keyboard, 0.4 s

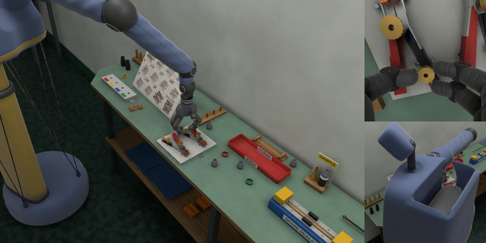R 48 1127 1330, 1 100 -1, -94 1 -34, 19, tips 0 -21 158, 15 20 160, -15 19 160. Base. Camera 1163, 2 63 78, 100 -2 0

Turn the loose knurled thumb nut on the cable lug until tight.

> a1 f1 w1 q42
